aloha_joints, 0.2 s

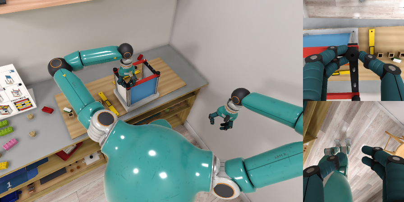R joints -18 139 36 130 127 -63 145, 297 -242 265, 3 1 -100, -6 -100 -1, 31, tips 0 -25 145, 12 23 147, -12 23 147. L joints 85 86 -62 118 -75 94 -169, 374 292 261, 0 0 -100, -73 68 0, 16, tips 0 16 145, 12 -18 146, -12 -15 146. Torso joints 488. Base. Camera -240 -3 1001, 59 13 -79, 32 -94 8
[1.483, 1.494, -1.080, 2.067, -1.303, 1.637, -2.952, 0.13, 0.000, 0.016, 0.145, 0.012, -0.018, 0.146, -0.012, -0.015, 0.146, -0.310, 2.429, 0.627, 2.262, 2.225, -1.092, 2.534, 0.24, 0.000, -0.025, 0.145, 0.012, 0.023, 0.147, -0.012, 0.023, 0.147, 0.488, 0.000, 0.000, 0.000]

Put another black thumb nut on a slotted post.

[1.483, 1.495, -1.082, 2.068, -1.305, 1.634, -2.908, 0.02, 0.000, 0.016, 0.145, 0.012, -0.018, 0.146, -0.012, -0.015, 0.146, -0.310, 2.429, 0.627, 2.261, 2.225, -1.092, 2.534, 0.24, 0.000, -0.024, 0.145, 0.012, 0.023, 0.146, -0.012, 0.023, 0.146, 0.487, 0.000, 0.000, 0.000]
